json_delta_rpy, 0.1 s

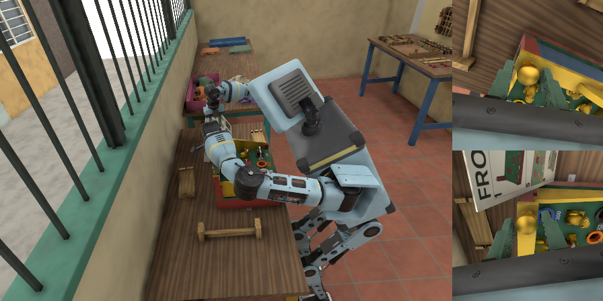R 525 -435 270, 0 0 -100, -97 -26 0, 39. L 527 -50 269, 1 0 -100, 18 -98 0, 39. Base. Camera 440 932 1065, 2 -81 -58, -100 3 -8

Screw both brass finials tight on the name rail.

{"right": {"rotation": {"roll": 0.0, "pitch": 0.0, "yaw": 11.9}}, "left": {"position": {"x": 0.3, "y": 0.5, "z": -0.1}, "rotation": {"roll": -0.3, "pitch": 0.3, "yaw": 11.9}}}
